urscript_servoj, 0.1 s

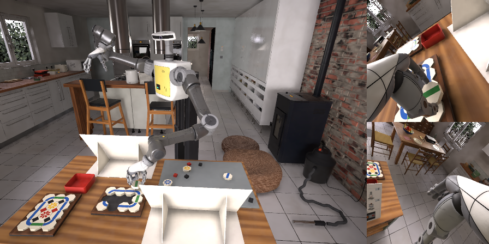R joints 95 59 -48 107 -102 102 -115, 550 -119 1444, 0 0 -100, 100 0 0, 104, tips 9 -10 133, 25 112 135, 7 113 135, -11 113 131. L joints 7 54 -18 95 64 -46 -16, 580 460 918, 5 -4 -100, -88 47 -6, 31, tips 13 -18 134, 16 -81 136, 7 -48 68, -11 -47 60. Torso joints 915. Base. Camera 893 1291 1609, -56 -74 -37, -80 60 1
servoj([1.6495, 1.0285, -0.8422, 1.8740, -1.7726, 1.7783, -2.0002]) # right
rq_move(0) # right
set_thumb([0.009, -0.010, 0.133]) # right
set_index([0.025, 0.112, 0.135]) # right
set_middle([0.007, 0.113, 0.135]) # right
set_ring([-0.011, 0.113, 0.131]) # right
servoj([0.1224, 0.9414, -0.3166, 1.6644, 1.1154, -0.7985, -0.2723]) # left
rq_move(179) # left
set_thumb([0.013, -0.018, 0.134]) # left
set_index([0.016, -0.081, 0.136]) # left
set_middle([0.007, -0.048, 0.068]) # left
set_ring([-0.011, -0.047, 0.060]) # left
set_torso([0.915])
set_base([0.000, 0.000, 0.0000])

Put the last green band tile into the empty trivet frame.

servoj([1.6492, 1.0291, -0.8413, 1.8746, -1.7711, 1.7783, -1.9998]) # right
servoj([0.2819, 0.8937, -0.3784, 1.5115, 1.1806, -0.8206, -0.3813]) # left
rq_move(216) # left
set_thumb([0.014, -0.027, 0.133]) # left
set_index([0.016, -0.072, 0.134]) # left
set_middle([0.007, -0.048, 0.069]) # left
set_ring([-0.011, -0.046, 0.060]) # left
set_base([0.000, 0.000, 0.0002])
